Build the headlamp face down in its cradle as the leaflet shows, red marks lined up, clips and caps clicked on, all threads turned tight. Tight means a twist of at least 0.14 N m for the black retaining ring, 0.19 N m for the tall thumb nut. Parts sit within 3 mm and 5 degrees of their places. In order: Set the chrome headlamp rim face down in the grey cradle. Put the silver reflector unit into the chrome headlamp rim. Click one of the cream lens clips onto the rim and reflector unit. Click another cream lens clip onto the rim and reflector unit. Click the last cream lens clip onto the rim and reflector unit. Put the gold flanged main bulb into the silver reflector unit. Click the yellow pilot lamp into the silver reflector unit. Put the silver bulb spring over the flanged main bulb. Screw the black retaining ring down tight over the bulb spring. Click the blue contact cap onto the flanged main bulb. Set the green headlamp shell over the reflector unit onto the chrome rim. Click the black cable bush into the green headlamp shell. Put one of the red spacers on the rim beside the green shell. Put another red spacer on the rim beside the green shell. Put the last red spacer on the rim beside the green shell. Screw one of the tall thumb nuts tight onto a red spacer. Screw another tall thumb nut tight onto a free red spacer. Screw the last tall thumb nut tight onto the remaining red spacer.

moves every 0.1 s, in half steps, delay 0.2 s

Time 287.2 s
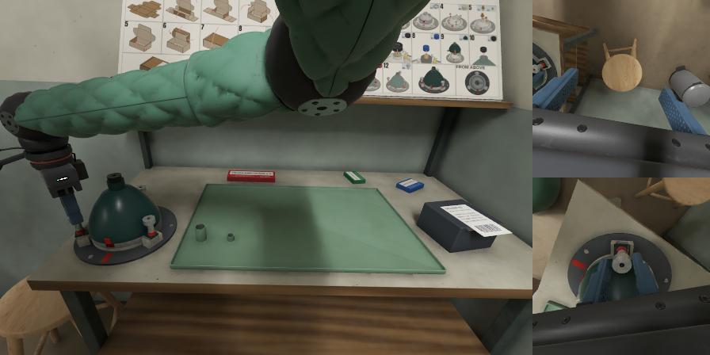C527 R399586363501600500421500561030e516503323 L336533333500600500400500501110e259480233

R503496499497386501500e483464520
R503496499497386501500
R503496499500386500500e477466518
R501496496500386500500
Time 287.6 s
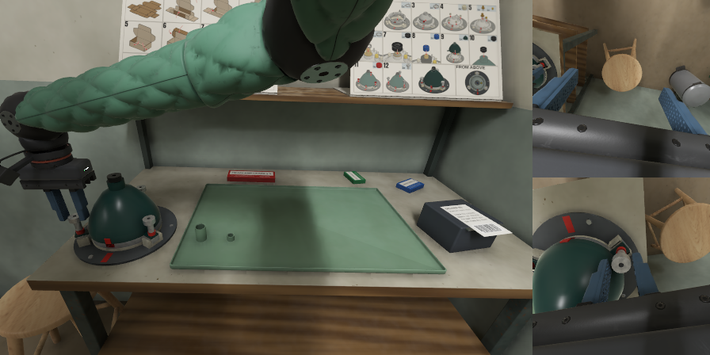C527 R399586363500600500402500482030e516494328 L336533333500600500400500501110e259480233

R501494498500386500500e476470515
R501496496500388500500
R501496498500384500500e477472514
R501498496498384499500
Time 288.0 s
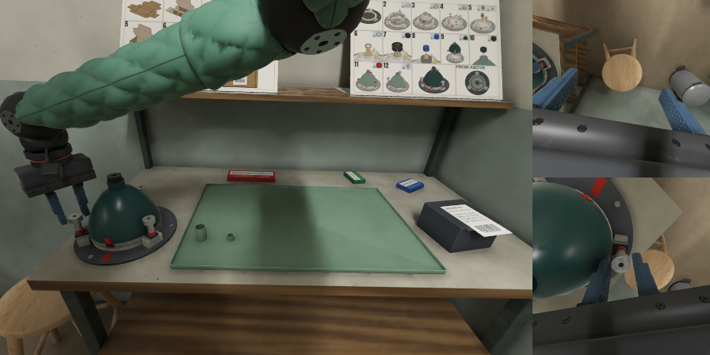C527 R399586363501600500446500416030e514487331 L336533333500600500400500501110e259480233

R503496499500384500500e475476511
R503496497500384500500
R503494499500386500500e479478508
R503496499498386499500
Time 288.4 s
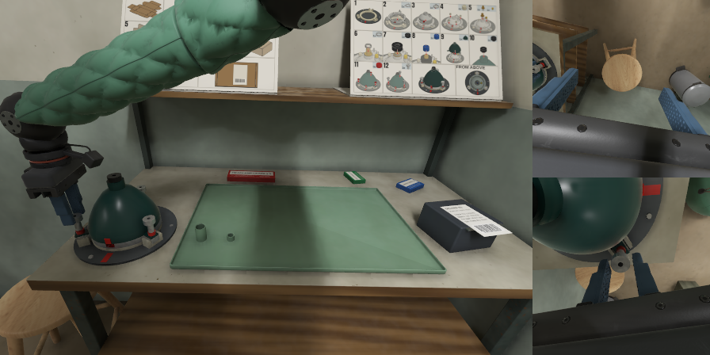C527 R399586363500600500528500404030e512480334 L336533333500600500400500501110e259480233

R503498499498386499500e475484507
R501496498500384500500
R501496498499386502500e477484505
R501496496499384502500
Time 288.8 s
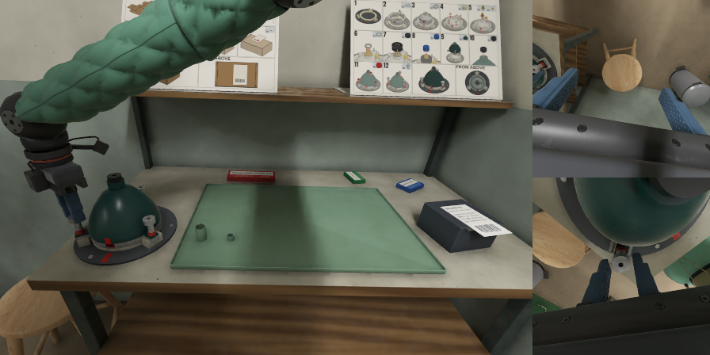C527 R399586363501600500589499455030e510475336 L336533333500600500400500501110e259480233

R503496499500388500500
R503502497500386500500e476494503
R503504499500394500470
R503504499500432500500
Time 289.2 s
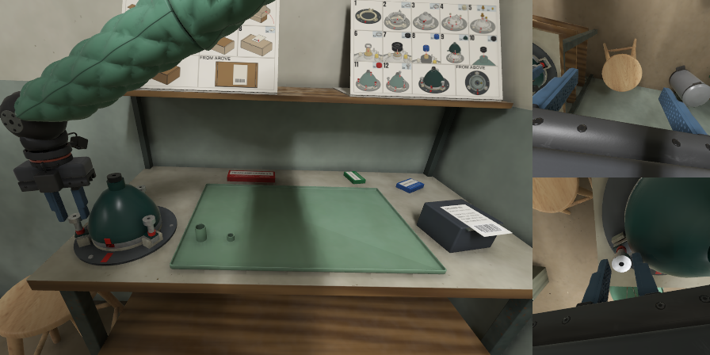C527 R399586363501600500593500537030e508471337 L336533333500600500400500501110e259479233

hold
R501498498500496500500
hold
hold
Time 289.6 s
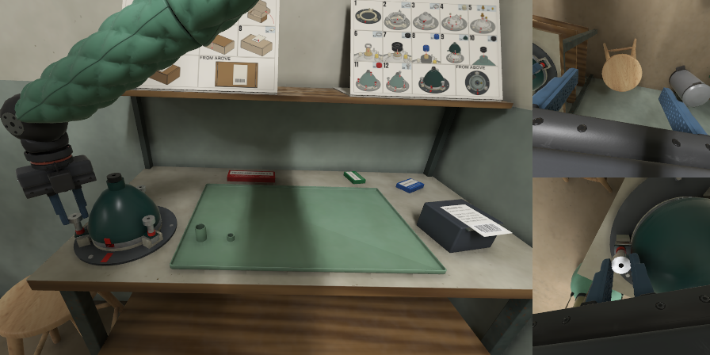C527 R399587363501600500570499571024e507469338 L336533333500600500400500501110e259480233

R501498498500546500500e489514496
R501500498502594501500
R501500498502616501500e499528491
R503500497502616501500
R503500497502616501500e497530491
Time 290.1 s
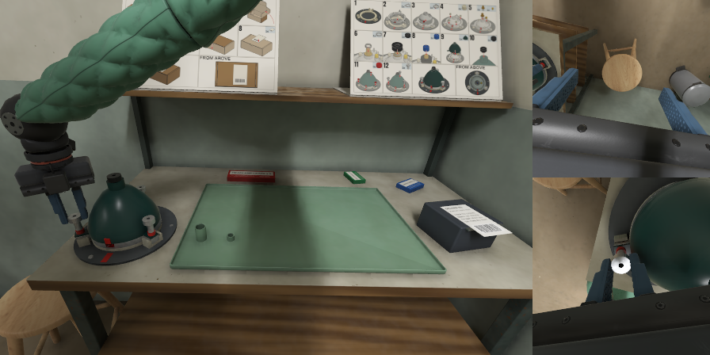C527 R399587363501600500589499546024e507470338 L336533333500600500400500501110e259480233

R503500497500616500500
R503500497500616500500e497532491
R503500497500618500500
R503500497500618500500e497532489
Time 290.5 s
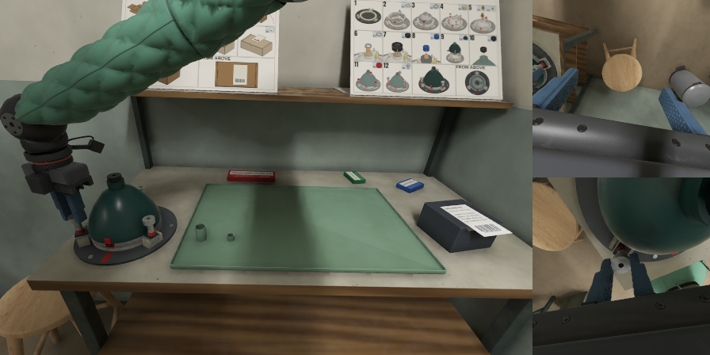C527 R399587363501600500594499465024e509474336 L336533333500600500400500501110e259479233

R503500497500618500500
R503500497502614501500
R503500497502616501500e496538486
R503500497500616500500
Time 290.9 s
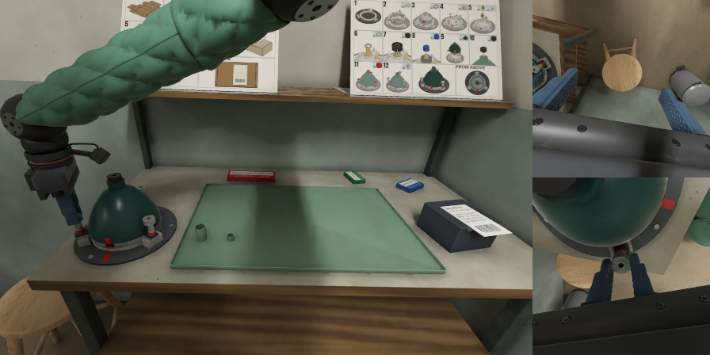C527 R399587363501600500537500407024e511479335 L336533333500600500400500501110e259479233

R503500497500614500500e494536486
R503500497500616500500
R501500496502614501500e495538484
R501500496502614501500
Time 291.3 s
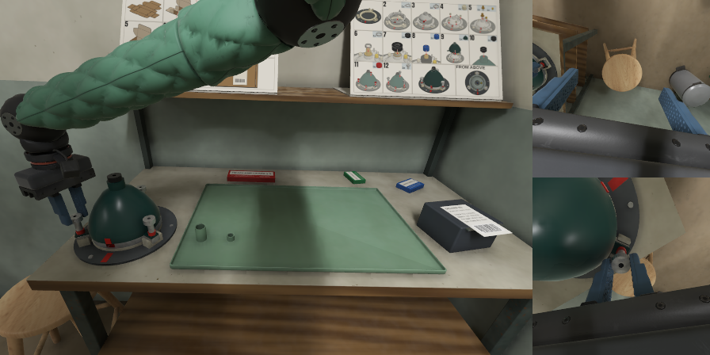C527 R399587363501600500455500411024e513486332 L336533333500600500400500501110e259480233

R501500496502614501500e491540482
R501500496500614500500
R501500496500614500500e490542480
R501500496500616500500
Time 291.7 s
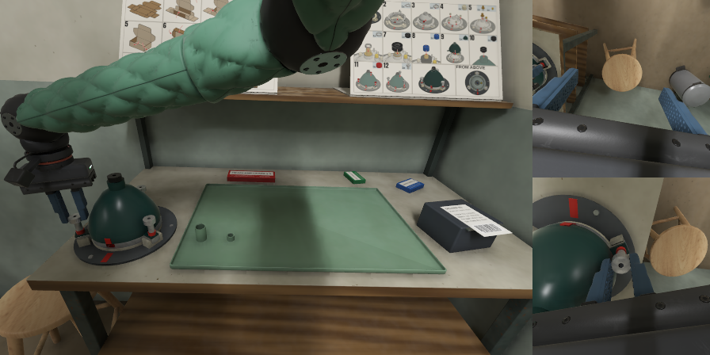C527 R399587363501600500403501474024e515493329 L336533333500600500400500501110e259480233

R501500496502614501500e489544475
R501500496502616501500
R501500496501616503500e487544475
R501500496499614502500
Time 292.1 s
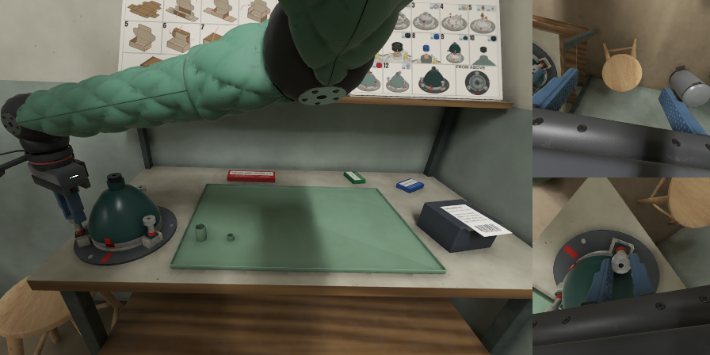C527 R399587363501600500415501553024e516501324 L336533333500600500400500501110e259480233

R501500498499606502510e483542474
R501500496500570500507
hold
hold
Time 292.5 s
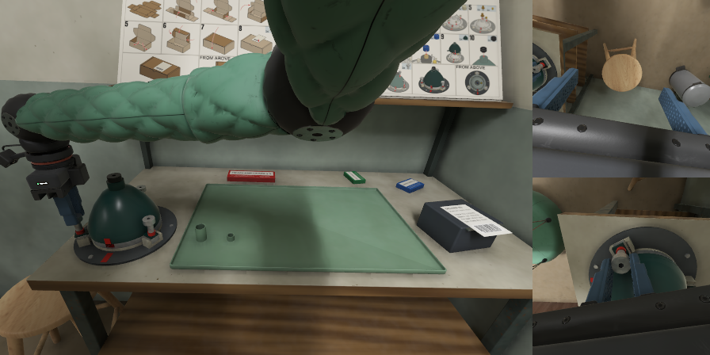C527 R399587363501600500482500598025e516510319 L336533333500600500400500501110e259480233

R502496501502492501500
R503492499500454500500
R503488499499412502500e491464527
R501488498499392502500e490454530
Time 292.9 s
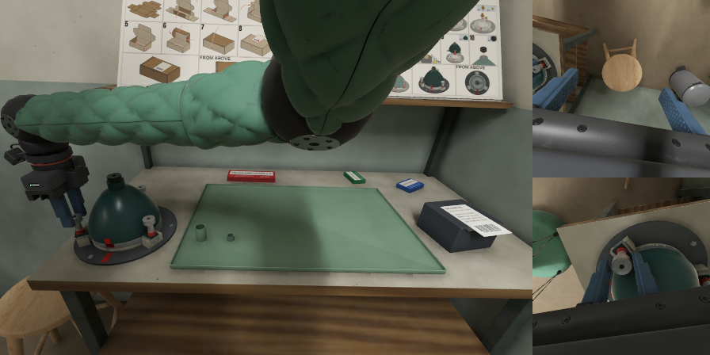C527 R399588363501600500491500600031e516511318 L336533333500600500400500501110e259480233

R503492499500388500500e487458527
R501494496500386500500e484460524
R501496498500388500500
R501496498498386499500e481464521
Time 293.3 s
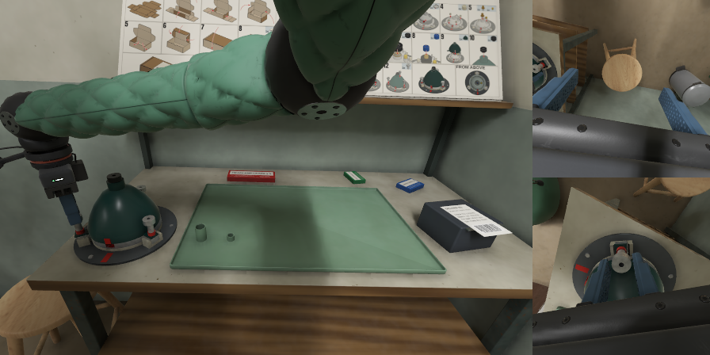C527 R399586363500600500428500569031e516502323 L336533333500600500400500501110e259480233

R503498497498386499500
R503496499500386500500e481464519
R501496496500386500500
R503494499500386500500e478468516
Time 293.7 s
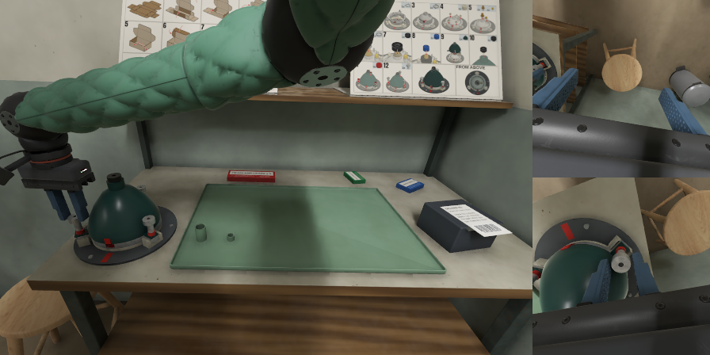C527 R399586363501600500400501495031e515495328 L336533333500600500400500501110e259480233

R503496497498388499500
R501496498498388499500e477472514
R501498498500388500500
R501496498500386500500e477474512
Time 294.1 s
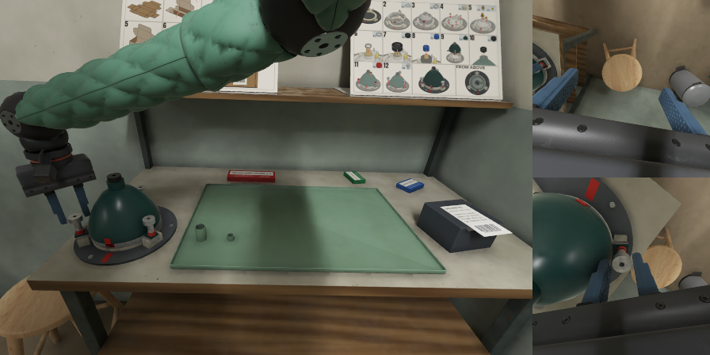C527 R399586363501600500437501423031e514487331 L336533333500600500400500501110e259479233

R503496499500386500500
R503494499500388500500e478478510
R503496497498388499500
R503496499498388499500e477482507
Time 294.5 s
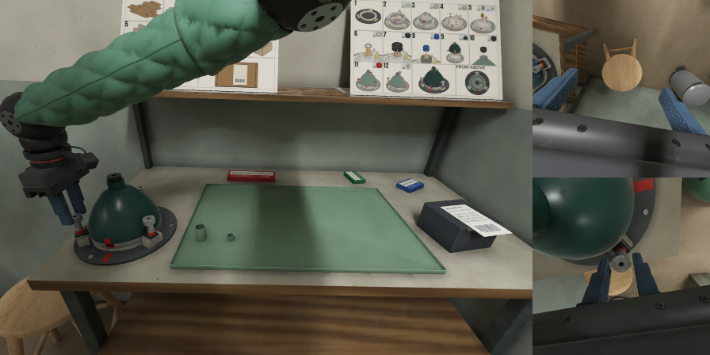C527 R399586363501600500514500401031e512480334 L336533333500600500400500501110e259480233

R501498496500388500500
R501496498500384500500e477482505
R501496496500384500500
R503496499499388502500e477486505
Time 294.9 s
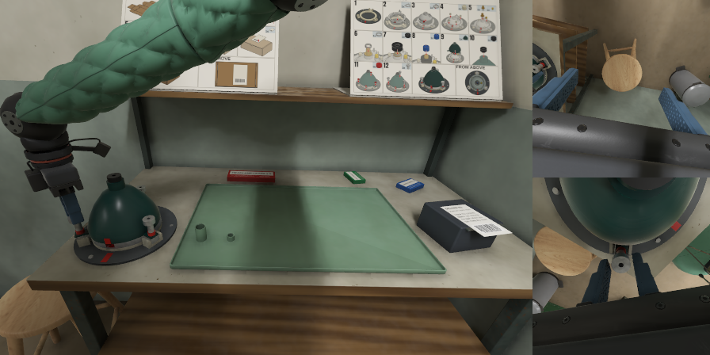C527 R399586363501600500581499442031e510475336 L336533333500600500400500501110e259480233

R503498499500388500500
R503500499500388500500
R501506496500394500469e477498501
R503502499500434500500
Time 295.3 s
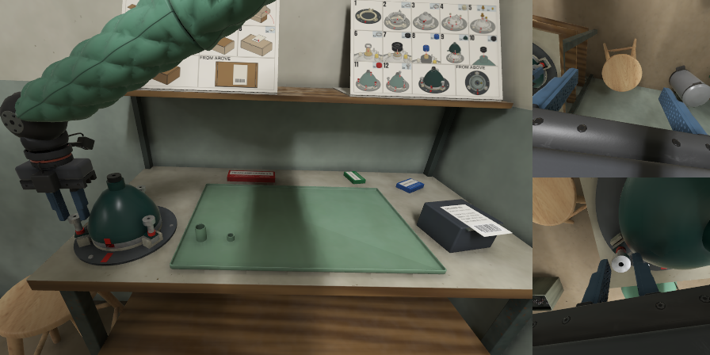C527 R399586363500600500598500521031e508470338 L336533333500600500400500501110e259480233

R501498498500474500500
hold
hold
hold
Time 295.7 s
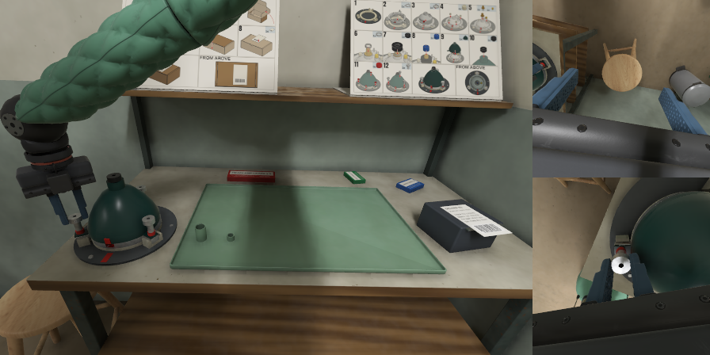C527 R399587363501600500575499566023e506469338 L336533333500600500400500501110e259480233

hold
hold
R501498496
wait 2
R501498496500546500500
R501498496500590500500e496526492
R501498496500612500500
R501498496500612500500e494528492
